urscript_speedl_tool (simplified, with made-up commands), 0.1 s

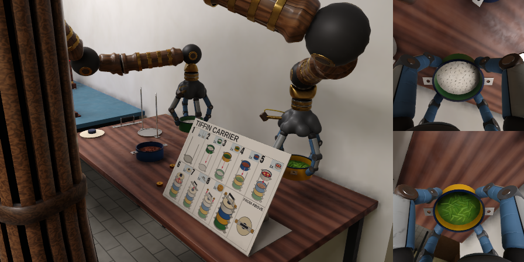R 316 481 1049, 0 100 0, 89 0 45, 102, tips 0 -60 178, 61 0 179, 0 62 179, -60 0 178. L -21 483 1481, -1 100 1, -94 0 -35, 102, tips 0 60 178, 60 0 178, 0 -62 179, -61 0 179. Base. Camera 581, 0 34 94, 100 0 0

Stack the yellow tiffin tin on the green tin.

right: speedl(in_tool([0.001, 0.002, -0.012, 0.00, 0.00, 0.00]), a=5)
right: rq_move(141)
right: set_thumb([0.000, 0.000, 0.000])
right: set_index([0.000, 0.000, 0.000])
right: set_middle([0.000, 0.000, 0.000])
right: set_ring([0.000, 0.000, 0.000])
left: speedl(in_tool([-0.001, 0.000, -0.011, 0.00, 0.00, 0.00]), a=5)
left: rq_move(142)
left: set_thumb([0.000, 0.000, 0.000])
left: set_index([0.000, 0.000, 0.000])
left: set_middle([0.000, 0.000, 0.000])
left: set_ring([0.000, 0.000, 0.000])
set_base([0.000, 0.000, 0.00])
